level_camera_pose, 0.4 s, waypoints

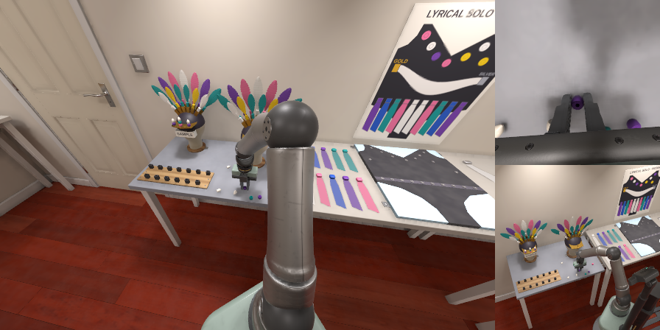R -12 598 547, -1 100 0, 99 1 -16, 17. Base. Head -27 40. Camera 612, 0 64 77, 100 0 0
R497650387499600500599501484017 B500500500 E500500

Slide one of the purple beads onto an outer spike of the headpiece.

R497616394499600500599501484000
